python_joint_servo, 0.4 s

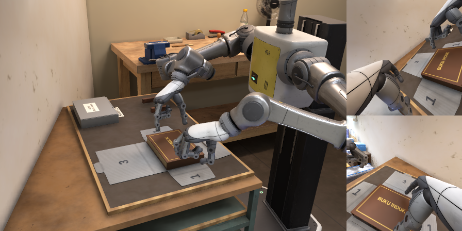R joints 73 14 -62 111 41 -89 94, 548 206 100, -9 31 -95, 97 22 -2, 60, tips 10 -2 134, 17 101 135, 7 47 80, -11 43 72. L joints -3 80 10 128 73 -54 21, 541 435 100, 18 -12 -98, -93 31 -20, 26, tips 15 -21 122, 17 -80 123, 7 -47 80, -11 -43 71. Torso joints 626. Base. Camera 778 1190 605, -21 -88 -42, -97 23 2
right.servo_j([1.271, 0.248, -1.079, 1.930, 0.710, -1.554, 1.632])
right.gripper.move(0.060)
right.move_thumb(0.010, -0.002, 0.134)
right.move_index(0.017, 0.101, 0.135)
right.move_middle(0.007, 0.047, 0.080)
right.move_ring(-0.011, 0.043, 0.072)
left.servo_j([-0.055, 1.400, 0.167, 2.241, 1.275, -0.938, 0.375])
left.gripper.move(0.026)
left.move_thumb(0.015, -0.021, 0.122)
left.move_index(0.017, -0.080, 0.123)
left.move_middle(0.007, -0.047, 0.080)
left.move_ring(-0.011, -0.043, 0.071)
torso.move(0.626)
base.move(0.000, 0.000, 0.000)

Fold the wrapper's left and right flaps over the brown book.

right.servo_j([1.246, 0.423, -1.085, 2.023, 0.718, -1.436, 1.364])
right.gripper.move(0.036)
right.move_thumb(0.014, 0.015, 0.126)
right.move_index(0.016, 0.084, 0.125)
right.move_middle(0.007, 0.047, 0.081)
left.servo_j([-0.045, 1.368, 0.086, 2.248, 1.175, -0.928, 0.388])
left.move_thumb(0.014, -0.022, 0.122)
left.move_index(0.016, -0.081, 0.123)
left.move_middle(0.007, -0.046, 0.080)
